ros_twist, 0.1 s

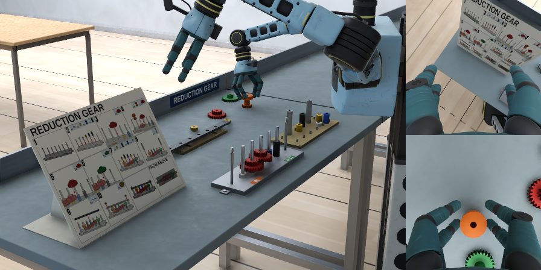R 414 -536 53, -19 28 -94, 82 57 0, 37, tips 19 -27 131, 19 26 131, -19 29 131, -19 -30 131. L 487 464 402, 47 6 -88, 13 -99 0, 112, tips 19 66 131, 19 -66 131, -19 -66 131, -19 66 131. Base. Camera 204 1826 733, 15 -93 -34, -99 -16 0

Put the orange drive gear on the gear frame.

right_twist: {linear: {x: 0.000, y: 0.000, z: 0.000}, angular: {x: 0.00, y: 0.00, z: 0.00}}
right_gripper: {position: 0.022}
right_thumb: {thumb_x: 0.000, thumb_y: 0.059, thumb_z: -0.018}
right_index: {index_x: 0.000, index_y: -0.088, index_z: -0.028}
right_middle: {middle_x: 0.000, middle_y: -0.088, middle_z: -0.028}
right_ring: {ring_x: 0.000, ring_y: 0.088, ring_z: -0.028}
left_twist: {linear: {x: 0.000, y: 0.000, z: 0.000}, angular: {x: 0.00, y: 0.00, z: 0.00}}
left_gripper: {position: 0.112}
left_thumb: {thumb_x: 0.000, thumb_y: 0.000, thumb_z: 0.000}
left_index: {index_x: 0.000, index_y: 0.000, index_z: 0.000}
left_middle: {middle_x: 0.000, middle_y: 0.000, middle_z: 0.000}
left_ring: {ring_x: 0.000, ring_y: 0.000, ring_z: 0.000}
cmd_vel: {linear: {x: 0.000, y: 0.000}, angular: {z: 0.00}}
